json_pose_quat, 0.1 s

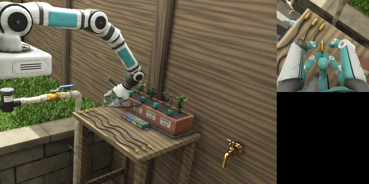R 640 143 856, -32 44 -84, 87 -21 -44, 26, tips 0 -36 147, 35 -11 147, 3 5 144, 13 -17 93, -9 -5 144. Camera -270 -1042 1432, 65 69 -31, 75 -66 10
{"arm": {"position": [0.640, 0.143, 0.856], "rotation": [0.283, -0.777, -0.563, 0.002], "gripper": 0.026, "thumb": [0.000, -0.036, 0.147], "index": [0.035, -0.011, 0.147], "middle": [0.003, 0.005, 0.144], "ring": [0.013, -0.017, 0.093], "little": [-0.009, -0.005, 0.144]}}

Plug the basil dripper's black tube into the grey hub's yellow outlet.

{"arm": {"position": [0.640, 0.143, 0.857], "gripper": 0.017, "thumb": [0.000, -0.017, 0.147], "index": [0.025, -0.009, 0.149], "middle": [-0.007, -0.010, 0.130], "ring": [0.013, -0.017, 0.094], "little": [0.010, 0.004, 0.129]}}
